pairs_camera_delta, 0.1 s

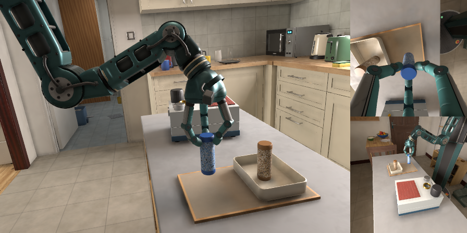R 76 51 594, 9 95 29, -85 -8 52, 30, tips 0 -23 152, 20 12 152, -20 12 151. Base. Camera 1178, -8 -95 -29

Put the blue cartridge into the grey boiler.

position x=-6 y=-59 z=+8 rotation rx=-0.3 ry=-3.0 rz=-4.1 grip=-15 thumb thumb_x=+0 thumb_y=+18 thumb_z=-9 index index_x=-24 index_y=-15 index_z=-14 middle middle_x=+22 middle_y=-13 middle_z=-13 | base forward=+0 left=+0 turn_left=+0.0
